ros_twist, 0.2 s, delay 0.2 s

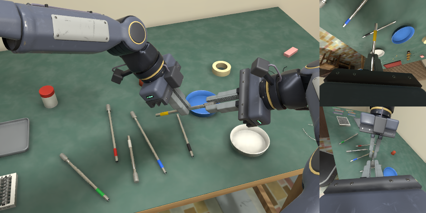R 629 -140 171, 0 85 -53, 90 22 36, 11. L 628 -75 138, 17 -51 -84, 98 9 15, 7. Camera 131 -233 655, 65 29 -70, 38 -92 -2

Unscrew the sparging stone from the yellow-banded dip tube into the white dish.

right_twist: {linear: {x: 0.000, y: -0.001, z: 0.002}, angular: {x: -0.03, y: -1.90, z: 1.19}}
right_gripper: {position: 0.000}
left_twist: {linear: {x: 0.000, y: 0.000, z: 0.000}, angular: {x: 0.00, y: 0.00, z: 0.00}}
left_gripper: {position: 0.000}
